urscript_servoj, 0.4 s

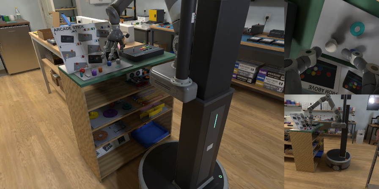R joints 7 27 24 102 -30 63 -109, 588 111 951, 0 0 -100, -42 91 0, 42, tips 0 -34 176, 30 125 157, 0 32 178, -30 125 157. Torso joints 718. Base. Camera -544 697 1335, 72 -50 -49, -58 -82 -2
servoj([0.1213, 0.4787, 0.4162, 1.7774, -0.5318, 1.0938, -1.9000])
rq_move(184)
set_thumb([0.000, -0.034, 0.176])
set_index([0.030, 0.125, 0.157])
set_middle([0.000, 0.032, 0.178])
set_ring([-0.030, 0.125, 0.157])
set_torso([0.718])
set_base([0.000, 0.000, 0.0000])

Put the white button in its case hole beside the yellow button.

servoj([0.1157, 0.5138, 0.4070, 1.7987, -0.5317, 1.0286, -1.8650])
set_thumb([0.000, -0.033, 0.176])
set_index([0.030, 0.124, 0.157])
set_ring([-0.030, 0.124, 0.157])
set_base([0.000, 0.000, 0.0001])
